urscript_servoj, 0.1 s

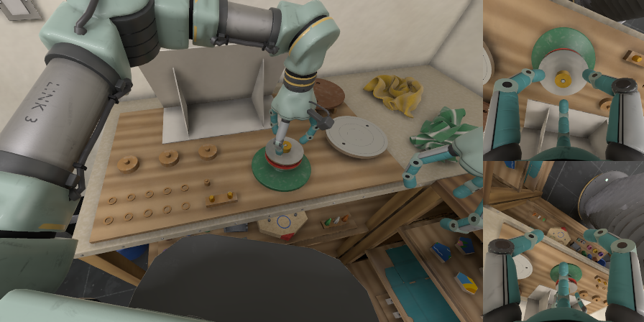R joints 99 65 -70 134 -119 136 88, 326 -296 1045, 0 0 -100, -39 92 0, 72, tips 0 -43 146, 38 22 146, -38 22 146. L joints 110 4 -106 83 -96 93 -156, 495 -49 983, 0 -1 -100, -93 37 0, 66, tips 0 42 147, 35 -21 147, -35 -20 147. Torso joints 327. Base. Head 8 50. Camera 102 8 1357, 63 9 -77, 14 -99 0
servoj([1.7331, 1.1377, -1.2275, 2.3311, -2.0719, 2.3804, 1.5380]) # right
rq_move(127) # right
set_thumb([0.000, -0.043, 0.146]) # right
set_index([0.038, 0.022, 0.146]) # right
set_middle([-0.038, 0.022, 0.146]) # right
servoj([1.9141, 0.0633, -1.8556, 1.4431, -1.6752, 1.6262, -2.7179]) # left
rq_move(136) # left
set_thumb([0.000, 0.042, 0.147]) # left
set_index([0.035, -0.021, 0.147]) # left
set_middle([-0.035, -0.020, 0.147]) # left
set_torso([0.327])
set_base([0.000, 0.000, 0.0000])
set_head([0.1401, 0.8738])

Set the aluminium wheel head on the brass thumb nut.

servoj([1.7838, 1.1498, -1.2986, 2.3338, -2.0341, 2.3191, 0.9979]) # right
rq_move(126) # right
set_thumb([0.000, -0.044, 0.146]) # right
servoj([1.9246, 0.0624, -1.8428, 1.4319, -1.6781, 1.6519, -2.3615]) # left
rq_move(126) # left
set_thumb([0.000, 0.044, 0.146]) # left
set_index([0.038, -0.022, 0.147]) # left
set_middle([-0.038, -0.022, 0.146]) # left
